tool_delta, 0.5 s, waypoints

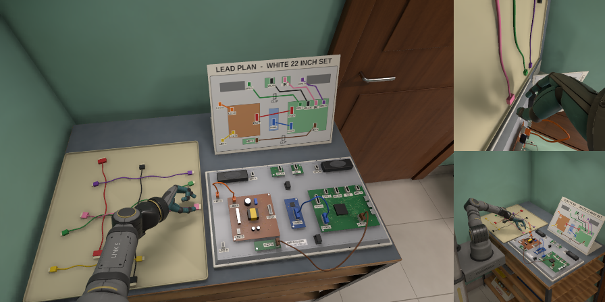R -100 718 338, 76 65 7, -7 -2 100, 16, tips 13 19 104, 13 59 105, 5 36 63. Base. Camera 1601, 0 81 59, 100 0 0

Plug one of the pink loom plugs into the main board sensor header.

R522500518499499498499t500500500i500500500m500500500
